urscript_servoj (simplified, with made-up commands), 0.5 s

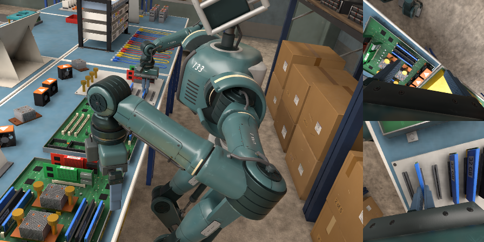R joints 74 109 -94 125 -96 71 -62, 248 -465 30, 0 1 -100, 98 -21 0, 6. L joints 103 85 -82 113 -80 109 -134, 351 408 219, 0 0 -100, -26 97 0, 110. Torso joints 368. Base. Camera 312 913 679, -16 -85 -50, -99 12 12
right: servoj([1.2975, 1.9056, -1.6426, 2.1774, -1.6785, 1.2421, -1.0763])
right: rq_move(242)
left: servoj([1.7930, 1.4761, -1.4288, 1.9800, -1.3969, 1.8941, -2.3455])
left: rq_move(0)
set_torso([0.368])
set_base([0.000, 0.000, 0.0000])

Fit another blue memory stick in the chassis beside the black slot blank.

right: servoj([1.3227, 1.8819, -1.5311, 2.2604, -1.6293, 1.3635, -0.9757])
right: rq_move(255)
set_base([0.000, 0.000, -0.0001])
